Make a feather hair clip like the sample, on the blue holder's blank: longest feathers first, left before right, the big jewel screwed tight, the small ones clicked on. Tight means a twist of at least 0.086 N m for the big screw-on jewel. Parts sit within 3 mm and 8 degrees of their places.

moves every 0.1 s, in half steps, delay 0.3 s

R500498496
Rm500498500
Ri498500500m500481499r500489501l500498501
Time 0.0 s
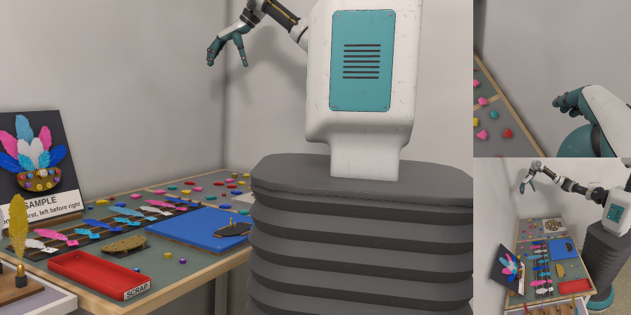C510 R491494642500600500402500520096t515488623i521606624m504606625r487607622l472604602e563485588

Ri496500500m500456485r500458494l502476507
Ri495500500m502446462r502437467l506446496
Rm502460457r503451448l507440468
Ri498500500m502484470l505463455
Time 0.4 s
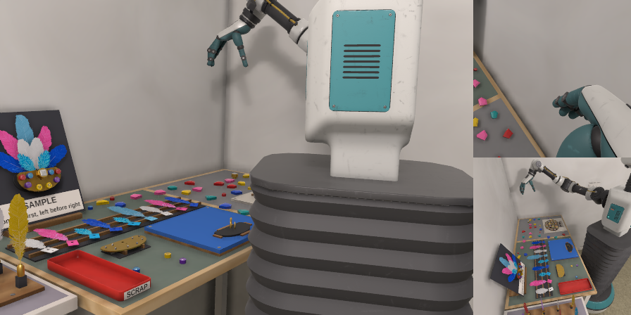C510 R491494642500600500402500520091t515488623i519605624m504582622r487589622l472597606e563485588

Rl501490466
Rm500499494l500500486
Rm500500496r500500495l500501494
Rm500500497 B497499503
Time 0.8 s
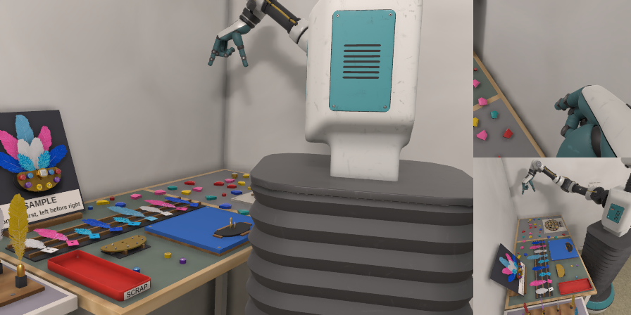C510 R491494642500600500402500520072t515488623i515605624m506544579r490540571l479538566e563485588

Rr500500498 B488496512
Rr500500499 B477491523
B467487532
R517496498 B462485537
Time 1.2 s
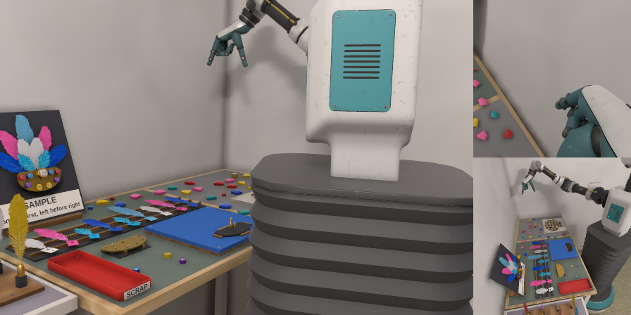C510 R490494641500600500402500518072t515488623i515606624m506544575r490540567l479539560e563485589

B462486538
B466487534
R491500491 B473490526
B484494517
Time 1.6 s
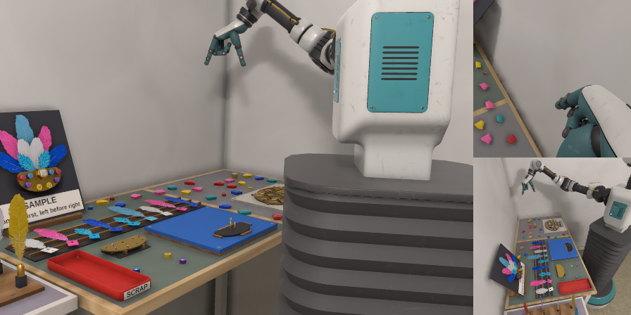C510 R490493637500600500400500508072t515488623i515606624m506544575r490540566l479539560e566485592

hold
hold
hold
hold
